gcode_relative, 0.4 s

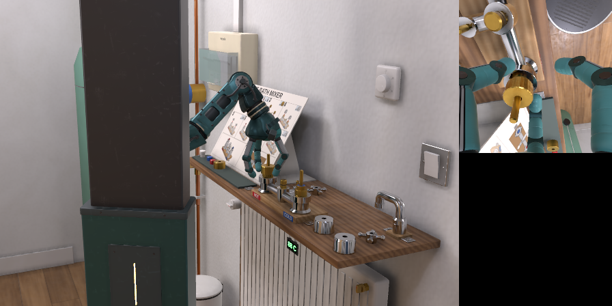R 228 -252 1039, 0 0 -100, 20 98 0, 56, tips 0 -37 152, 31 18 152, -32 19 153. Base. Camera -1249 -334 1458, 96 11 -24, 12 -99 0

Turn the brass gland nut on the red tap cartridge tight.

G91 G1 X21.9 Y-32.6 Z0.2 A0.0 B0.0 C0.0 S53.9
M100 (thumb) 0.0 -1.8 0.6
M100 (middle) 2.9 -1.8 -1.1
M100 (base) -0.5 0.0 0.0
